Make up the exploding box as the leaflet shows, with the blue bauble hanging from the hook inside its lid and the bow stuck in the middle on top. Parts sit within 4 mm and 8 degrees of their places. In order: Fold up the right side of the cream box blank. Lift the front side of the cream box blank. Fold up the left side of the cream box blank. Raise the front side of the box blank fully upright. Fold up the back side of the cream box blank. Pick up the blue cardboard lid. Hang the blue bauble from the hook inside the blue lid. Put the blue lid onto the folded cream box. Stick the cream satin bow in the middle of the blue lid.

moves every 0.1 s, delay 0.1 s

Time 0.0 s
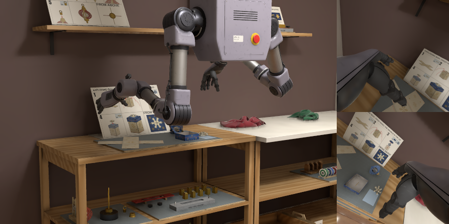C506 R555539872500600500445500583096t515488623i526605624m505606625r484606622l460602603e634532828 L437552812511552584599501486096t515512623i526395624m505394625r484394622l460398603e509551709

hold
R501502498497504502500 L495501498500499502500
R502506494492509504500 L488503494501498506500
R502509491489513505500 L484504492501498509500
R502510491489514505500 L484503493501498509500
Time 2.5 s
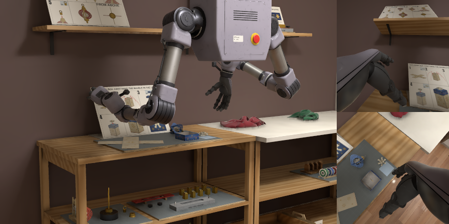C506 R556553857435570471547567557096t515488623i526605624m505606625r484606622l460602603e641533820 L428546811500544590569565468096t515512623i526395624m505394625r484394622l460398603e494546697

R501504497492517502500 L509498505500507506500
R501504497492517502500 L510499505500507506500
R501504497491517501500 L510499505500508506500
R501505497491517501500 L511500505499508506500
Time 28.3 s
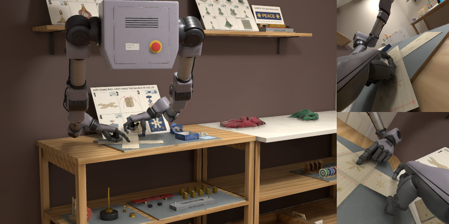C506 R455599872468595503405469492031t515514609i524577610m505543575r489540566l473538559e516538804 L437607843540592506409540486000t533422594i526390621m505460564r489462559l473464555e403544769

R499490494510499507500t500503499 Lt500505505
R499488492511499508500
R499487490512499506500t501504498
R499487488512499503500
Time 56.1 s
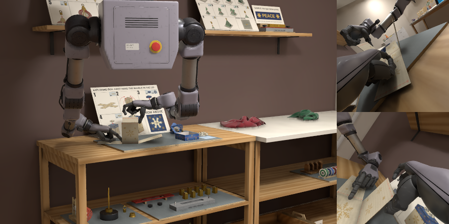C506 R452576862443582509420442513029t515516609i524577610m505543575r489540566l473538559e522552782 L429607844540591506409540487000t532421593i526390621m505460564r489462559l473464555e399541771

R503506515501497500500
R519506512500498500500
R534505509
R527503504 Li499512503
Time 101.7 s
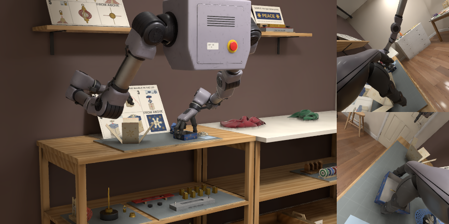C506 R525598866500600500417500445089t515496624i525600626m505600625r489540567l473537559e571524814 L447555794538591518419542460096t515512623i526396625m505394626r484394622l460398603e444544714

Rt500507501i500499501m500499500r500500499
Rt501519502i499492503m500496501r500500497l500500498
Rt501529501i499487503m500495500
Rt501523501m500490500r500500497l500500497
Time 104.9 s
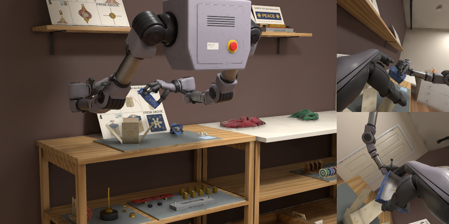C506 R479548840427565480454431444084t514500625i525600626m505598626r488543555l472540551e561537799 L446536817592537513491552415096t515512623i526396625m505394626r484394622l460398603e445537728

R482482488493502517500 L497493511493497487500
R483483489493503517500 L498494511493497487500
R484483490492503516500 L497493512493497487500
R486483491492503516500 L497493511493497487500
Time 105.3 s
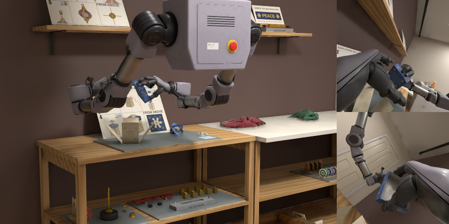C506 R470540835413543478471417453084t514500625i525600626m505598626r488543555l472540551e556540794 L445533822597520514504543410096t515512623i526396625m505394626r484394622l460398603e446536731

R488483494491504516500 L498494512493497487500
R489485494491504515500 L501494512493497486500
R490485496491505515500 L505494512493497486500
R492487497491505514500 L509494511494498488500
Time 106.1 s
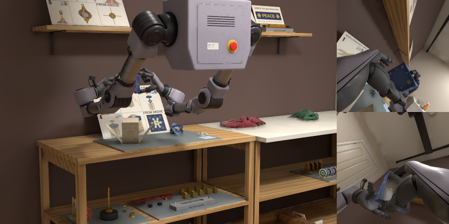C506 R463528832402507481498404473084t514500625i525600626m505598626r488543555l472540551e548543783 L447527829598493518520526405096t515512623i526396625m505394626r484394622l460398603e451536734

hold
L500500500
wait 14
Rt503520500i500492502m499489500
hold
hold
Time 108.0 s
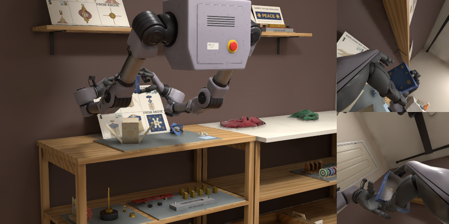C506 R463528832402507481498404473084t515500625i525601626m505598626r488543555l472540551e548543784 L447527829598493518520526405096t515512623i526396625m505394626r484394622l460398603e451536734

hold
Rt500520500i500490502m499490500
hold
hold
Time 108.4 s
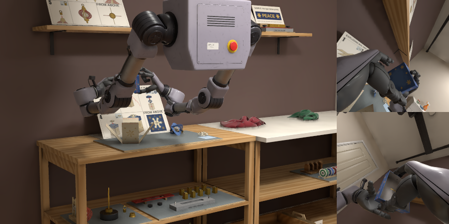C506 R463528832402507481498404473084t516500625i525600626m505598626r488543555l472540551e548543784 L447527829598493518520526405096t515512623i526396625m505394626r484394622l460398603e451536734

Rt501520501i500493502
hold
hold
Ri500490502m499490500
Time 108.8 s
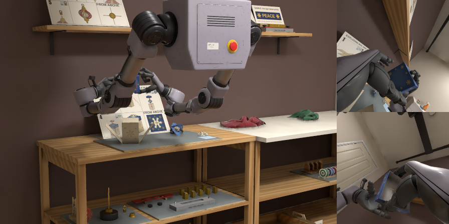C506 R463528832402507481498404473085t515499625i526602626m505597626r488543555l472540551e548543784 L447527829598493518520526405096t515512623i526396625m505394626r484394622l460398603e451536734

hold
Ri500491502
Ri501493502
Ri501494501m499490500
Ri500492502
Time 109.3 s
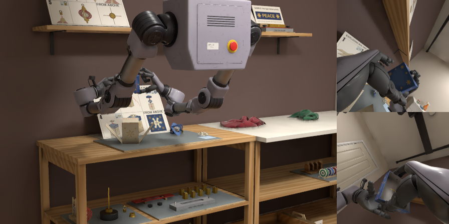C506 R463528832402507481498404473085t515500625i525601626m505597626r488543555l472540551e548543784 L447527829598493518520526405096t515512623i526396625m505394626r484394622l460398603e451536734

Ri500491502m499491500
Ri500491502m499492500
Ri500492502m499492500
Rt501522501i500491502m499493500
Ri501492502m499493500
Ri501492502m499493500
Ri501492502m499493500
Ri501492502m499492500
Ri501492502m499492500
Ri501492502m499492500
Rt502522501i501493502m499492500
Ri501493502m499492500
Ri501493502m499492500
Ri501492502m499492500
Ri501492502m499492500
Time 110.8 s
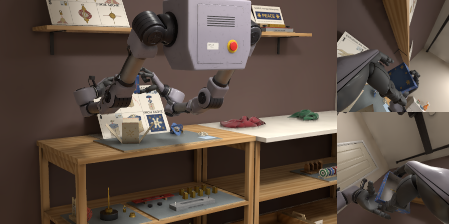C506 R463528832402507481498404473085t514499625i525601626m505597626r488543555l472540551e548543784 L447527829598493518520526405096t515512623i526396625m505394626r484394622l460398603e451536734

Ri501492502m499492500
Ri501492502m499492500
Ri501492502m499492500
Ri501492502m499492500
Ri501492502m499492500
Ri501492502m499492500
Ri501492502m499492500
Ri501492502m499492500
Rt503522501i501492502m499492500
Ri501492502m499492500
Ri501492502m499492500
Rt501522501i501492502m499492500
Ri501492502m499492500
Ri501492502m499492500 L505499502501500500500
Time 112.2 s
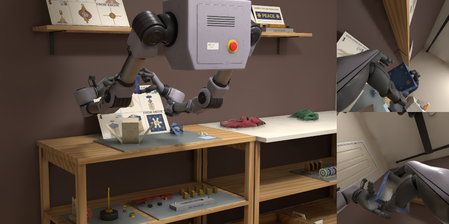C506 R463528832402507481498404473085t515499625i525601626m505597626r488543555l472540551e548543784 L447527829598493518520526405096t515512623i526396625m505394626r484394622l460398603e451536734

Ri501492502m499492500 L518497507503499499500
Ri501492502m499491500 L527496510505498498500
Ri501492502m499491500 L525496509505498499500
Ri501492502m499492500 L517497506504498499500
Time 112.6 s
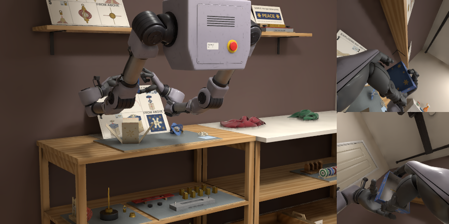C506 R463528832402507481498404473085t515499625i525601626m505597626r488543555l472540551e548543784 L454526832598491519521530407096t515512623i526396625m505394626r484394622l460398603e456538735

Ri501492502m499492500 L510498504
Ri501492502m499492500 L506499502501500500500
Ri501492502m499491500 L503499501501500500500
Ri501492502m499491500
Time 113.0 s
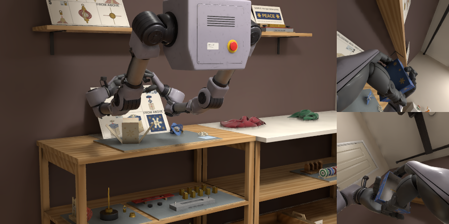C506 R463528832402507481498404473085t515499625i525601626m505597626r488543555l472540551e548543784 L459525834597490521523533408096t515512623i526396625m505394626r484394622l460398603e460539736

Ri501492502m499491500
Ri501492502m499491500 Lt500492501i500501500m500502499r500503500l500502501
Ri501492502m499491500 Lt500489501m500506499r501506500l501504502
Ri501492502m499492500 Lt500491501m500509500r501509500l501507504
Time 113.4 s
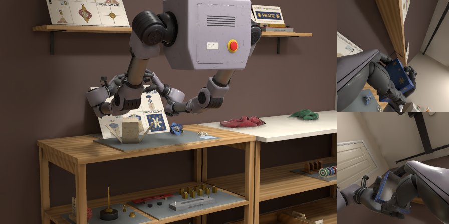C506 R463528832402507481498404473085t515499625i525601626m505597626r488543555l472540551e548543784 L459525834597489521523534409096t515508624i526396625m505395625r484396622l460399603e460539736

Ri501493502m499491500 L501501500t500493500m500510500r501510500l502507504
Ri501493502m499491500 Lt500499501m500506501r500505500
Ri501493501m499492500 Lt500497501m500501500r500501500l500502501
Ri501492502m499492500 Lt500488501i500504501m500501500r500501500
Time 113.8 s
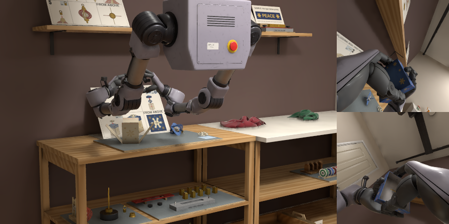C506 R463528832402507481498404473085t515499625i525601626m505597626r488543555l472540551e548543784 L459525834597489521523534409089t515504624i526397625m505403625r485403622l462407608e460539736

Rt500521500i501492501m499491500 Lt500476501i500508502m500504500r500502500
Ri501494501m499490500 Lt500468499i499513503m500507500r500504501
Ri501493501m499490500 Li499513503m500508500
Ri501495501m499490500 Lr500505501
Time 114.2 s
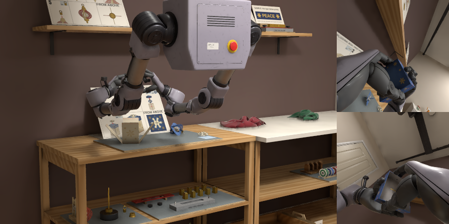C506 R463528832402507481498404473083t515500625i525599626m505598626r488543555l472540551e548543784 L459525834597489521523534409084t515501624i525399626m505403625r485403622l462406607e460539736

Ri501495502m499489501 Lt501472499r500504500
Ri502495502m499489501 Lm500508500
Ri501494502m499489501
Ri501491502m499490500
Rt500513501i501495501m499494500
Rt500503500i500499500m500499500
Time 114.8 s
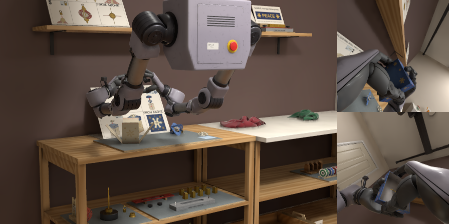C506 R463528832402507481498404473086t515498624i525601626m505597626r488543555l472540551e548543784 L459525834597489521523534409083t515500624i525400626m505404625r485403622l462406607e460539736

Rt501500500i500502499m500501500
Rt500499500i500503499
Rm500501500 L500500500
Rm500501500
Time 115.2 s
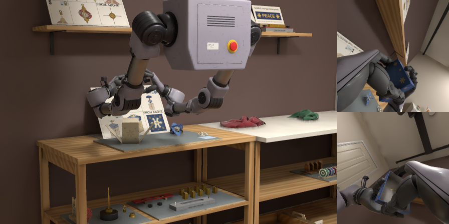C506 R463528832402507481498404473090t515496624i526602625m505599626r488543555l472540551e548543784 L460525834597489521523534409083t515500624i525400626m505404625r485403622l462406607e461539736

Rt500498500m500504500
Rt500493499i500501500m500505500r500498504l500499503 Li500510502r500505501
Rt500492499i500502500r500497506l501498505
Rr500498508l501498506
Rt501499500m500501499l500499505
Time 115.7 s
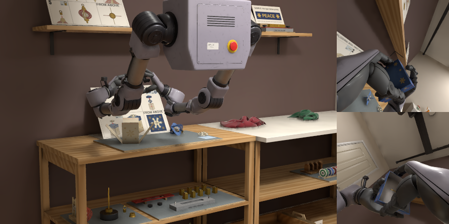C506 R463528832402507481498404473096t515489623i526605625m505604626r488541559l473539554e548543784 L459525834597489521523534409083t515500624i525400626m505404625r485404622l462406607e460539736

Rr500500504
R502500500l500500502
R507500501t500501500m500501500r500500502
R516499503i500502499
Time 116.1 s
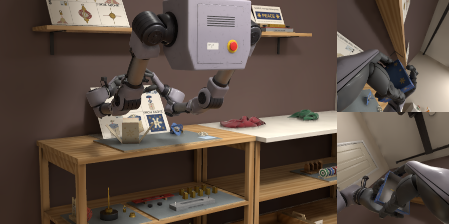C506 R463528832402507481498404473096t515488623i526604625m505604625r489540565l473538559e548543784 L459525834597489521523534409083t514501624i525401626m505404625r485404622l462406607e460539736

R527498505
R534501509498501499500i500501500 L504499501501501503500
R535506517494505496500 L512497503503503509500
R532512523491508493500t500507501i500499500m500497500 L519495505505504515500
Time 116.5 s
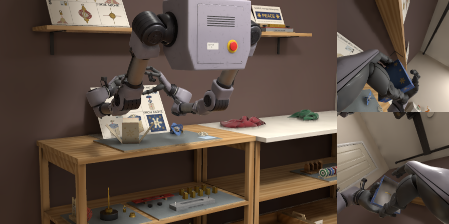C506 R474528835402508482497404474096t515489623i526602625m505605625r489540566l473537559e555546784 L460525834598491520522534409083t514501624i525401626m505404625r485404622l462406607e460539737

R527516524489509492500t500511501i499494500m500494500 L521496505505505517500t503471499i500509502m500507500r500504500
R523517524488511492500t500513501i499491500m500491500 L520497504505505518500
R520517523489511492500t500512500i499490500m500490500 L518498503506506518500
R520519523488511492500t500511500i499490500m500489500 L517498503506506518500
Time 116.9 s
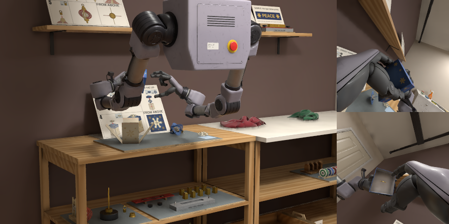C506 R486534845402517493483402490084t515499624i525597625m505600625r489540566l473537559e567549783 L469524836598513514506544411083t515500624i525401626m505404626r485404622l462406607e461536740

R520518524488511492500t500511500i499490500m500489500 L516498504505506517500
R521519523488512493500t500511500i499489500m500489500 L514499503505506517500
R522519522488512493500t500512500i499489500m500489500 L513500503505506517500
R523519521488512493500t500511500i499489500m500489500 L512501502505506518500i500508502r500505501
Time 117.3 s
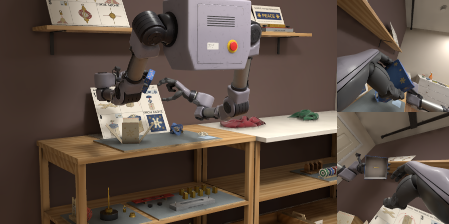C506 R495543856404529505472405511058t515512624i524584625m505586625r489540566l473537559e576551781 L475525837592537507486550415083t515500624i525401626m505404626r485404622l462406607e460532745

R524519521489513494500t500509500i499489500m500489500 L510501502505506517500
R525519521489513494500t500501500i500495500m500490500 L509501503505506517500
R526519520489513494500t500502500i500495500m500495500 L507502503505506517500t502472499i500508502r500504500
R528519521489513495500t500499500i500499500m500499500 L506501503505506517500
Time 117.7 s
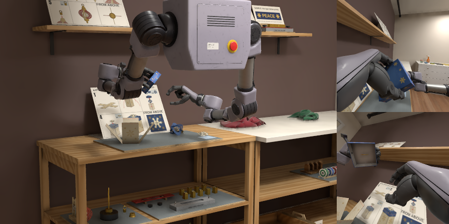C506 R505552866410540516467412533034t515523624i523572625m505572625r489540566l473537559e585552779 L480526838580560503465550421083t516500624i525400626m505404626r485404622l462406607e461528749

R528520520489514495500t500507499i500495499m500498499r500500499l500500499 L505501502505506517500
R527520520490514495500t500501500i500498500m500498500r500499500l500500501 L503501502504506517500
R528521520490514496500t500502500l500500501 L501501502504507518500t501472499i500508502r500505501
R528523521490515496500t500508498i500496499m500495499r500500499l500500499 L500501503504507518500i501508502r500505501
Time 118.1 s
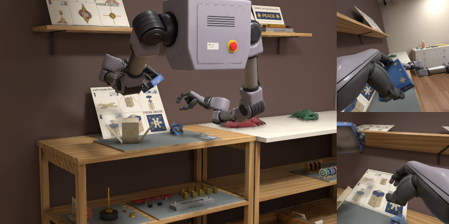C506 R518561875417550526470421554028t515526624i522568625m505569625r489540566l473537559e592551778 L481528839562578501446544428083t516500624i525400626m505404626r485404622l462406607e461524752

R526525522491515496500t499500500i500501500m500499500r500501500l500500499 L499500503503507517500i501508502r500505501
R520529523491514496500i500501500m500501500l500501500 L497500502503507517500i501508502r500505501
R505533523493512496500r500500501l500500501 L495499502503506517500i501508502r500504500
R493530519495508497500 L493497502502506518500i501508502r499504500
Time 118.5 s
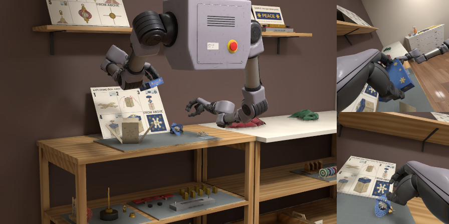C506 R529572885427558535479432570025t515527624i522568625m505567625r489540566l473538559e594551778 L480529840540592500429531437083t516500624i525400626m505404626r485404622l462406607e462519756

R492517510497504499500 L491496502501507518500i501508502r499504500
R497504503 L491495502501507518500i501508502r500505501
L491495502501506518500t500473499i501508502r500505501
L491494501501505515500i501508502r500505501
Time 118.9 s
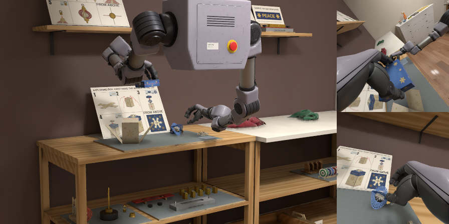C506 R528580890430562537483436575028t514525624i522568625m505569625r489540566l473538560e587551781 L475528841514599499417511445083t516500624i525400626m505404626r485403622l462406607e462513760

L494496501501503508500i501508502r500504500
Li501508502r499504500
Li501508502m500508500r499505501
Lt502473499i501508502r500505501
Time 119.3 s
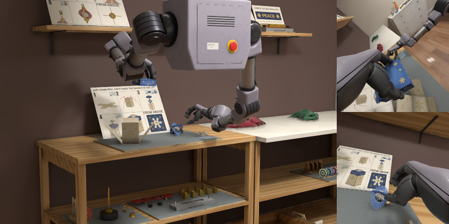C506 R527580890431562537483436575028t514525624i522568625m505569625r489540566l473538560e587551781 L472526841500600500414500449083t515500624i525400626m505404626r485403622l462406607e463510761

Li501508502r500505501
Li501508502r499504500
R496504503t501501500 Li501508502r499504500
R485514509t501505499i500498499m500498499r500500499l500500499 Li501508502r499504500
R477519513t501500500i500501500m500500501r500499500l500500499 Li501508502r499505501
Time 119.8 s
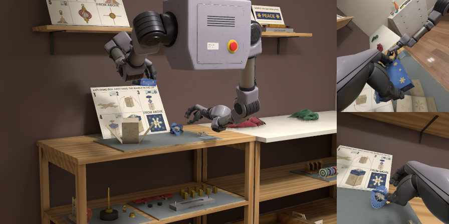C506 R527581890431562537483436575028t515525624i522568625m505569625r489540566l473538560e586551782 L472526841500600500414500449083t515500624i525400626m505403626r485403622l462406607e463510761

R477518512t500504500i500499500m500498500r500500499 L499500500i501508502r499506501
R485513508t500508499i500497500m500496499r500500497l500500498 Li501508502r499506501
R491509505t501512497i500494499m500494498l500500497 Li501508502r499505501
R494505503t500496500i500500501m500501500r500500501l500500501 Li501508502r499505501
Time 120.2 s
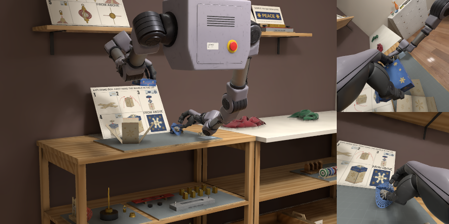C506 R518588895430561537483436575022t515530624i522567625m505567625r489540565l473538558e574547789 L472526841500600500414500449083t515500624i525400626m505404626r485403622l462406607e463511761

R497502502t500492502m500503501 Li501507502r499504501
Li501507502r499504500
Li501508502r499504500
Rt500503500i500496499m500498500 Li501508502r499504500
